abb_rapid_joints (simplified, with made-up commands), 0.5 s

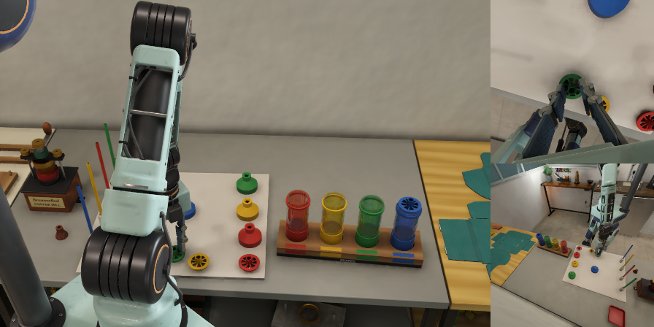R joints -29 44 15 126 -41 15 8, 304 250 44, -1 0 -100, 95 -31 -1, 27. Torso joints 424. Base. Camera -258 -501 1058, 57 52 -64, 65 -76 -3
MoveAbsJ [-28.9,43.9,14.8,125.7,-41.2,15.4,7.9], v10, fine, tool0;
g_MoveTo 27.1;
Set_torso [424.0];
Set_base [0.0,0.0,0.0];

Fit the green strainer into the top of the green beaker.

MoveAbsJ [-28.8,43.9,14.9,125.7,-41.4,15.5,7.6], v10, fine, tool0;
g_MoveTo 11.1;
